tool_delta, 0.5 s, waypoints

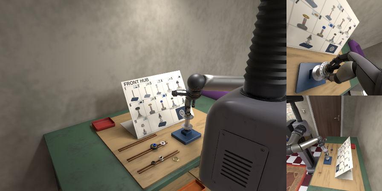R 212 395 779, 0 100 -2, 17 2 98, 26, tips 13 20 105, 20 59 106, 5 59 105, -8 34 55. Base. Camera 549, 0 37 93, 100 1 0

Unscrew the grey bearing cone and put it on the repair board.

R499502498498501625499t500500500i500500500m500499500r500500500 B500500500
